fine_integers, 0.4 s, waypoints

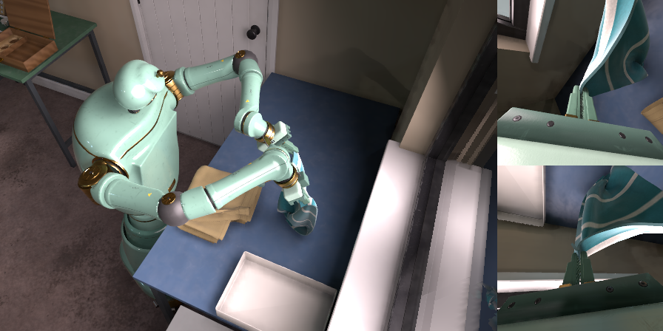R 682 -80 352, 45 20 -87, -39 92 0, 4. L 599 104 348, 68 28 -68, -62 -26 -74, 3. Base. Camera 734 -777 1338, -20 60 -77, 95 32 0
68168,-8014,35239,-5291,25797,1414,393,59918,10359,34809,-19899,13255,-5911,292,0,0,0

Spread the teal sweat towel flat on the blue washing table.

68766,-8178,40733,-5950,24979,1882,0,59470,9885,40346,-20315,12629,-5547,1,22,2,1
